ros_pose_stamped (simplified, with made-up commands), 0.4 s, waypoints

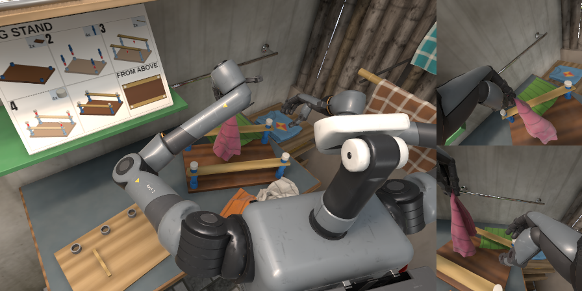R 539 -178 1095, 14 47 -87, 99 1 17, 46, tips 17 16 123, 26 78 125, 6 78 124, -15 78 121. L 604 37 1152, 14 -18 -97, -99 -4 -14, 0, tips 15 -41 124, 24 -51 125, 6 -46 124, -13 -47 121. Base. Camera -156 283 1730, 67 -20 -71, -23 -97 7
right_pose: {position: {x: 0.5394, y: -0.1776, z: 1.0953}, orientation: {x: -0.667, y: -0.700, z: -0.226, w: 0.113}}
right_gripper: {position: 0.0459}
right_thumb: {thumb_x: 0.0165, thumb_y: 0.0156, thumb_z: 0.1234}
right_index: {index_x: 0.0264, index_y: 0.0781, index_z: 0.1249}
right_middle: {middle_x: 0.0056, middle_y: 0.0778, middle_z: 0.1244}
right_ring: {ring_x: -0.0154, ring_y: 0.0782, ring_z: 0.1213}
left_pose: {position: {x: 0.6042, y: 0.0366, z: 1.1518}, orientation: {x: 0.712, y: -0.692, z: 0.116, w: 0.016}}
left_gripper: {position: 0.0000}
left_thumb: {thumb_x: 0.0149, thumb_y: -0.0409, thumb_z: 0.1238}
left_index: {index_x: 0.0239, index_y: -0.0515, index_z: 0.1252}
left_middle: {middle_x: 0.0056, middle_y: -0.0464, middle_z: 0.1238}
left_ring: {ring_x: -0.0126, ring_y: -0.0471, ring_z: 0.1211}
base: {forward: 0.0000, left: 0.0000, turn_left: 0.000}

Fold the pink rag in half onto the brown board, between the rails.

right_pose: {position: {x: 0.5384, y: -0.1831, z: 1.0600}, orientation: {x: -0.699, y: -0.648, z: -0.253, w: 0.168}}
right_gripper: {position: 0.0461}
right_thumb: {thumb_x: 0.0165, thumb_y: 0.0157, thumb_z: 0.1234}
right_index: {index_x: 0.0267, index_y: 0.0780, index_z: 0.1249}
right_middle: {middle_x: 0.0056, middle_y: 0.0780, middle_z: 0.1244}
right_ring: {ring_x: -0.0155, ring_y: 0.0781, ring_z: 0.1214}
left_pose: {position: {x: 0.6044, y: 0.0418, z: 1.1663}, orientation: {x: 0.701, y: -0.708, z: 0.064, w: -0.055}}
left_gripper: {position: 0.0003}
left_thumb: {thumb_x: 0.0209, thumb_y: -0.0721, thumb_z: 0.1087}
left_index: {index_x: 0.0218, index_y: -0.0305, index_z: 0.1153}
left_middle: {middle_x: 0.0056, middle_y: -0.0397, middle_z: 0.1201}
left_ring: {ring_x: -0.0130, ring_y: -0.0470, ring_z: 0.1211}
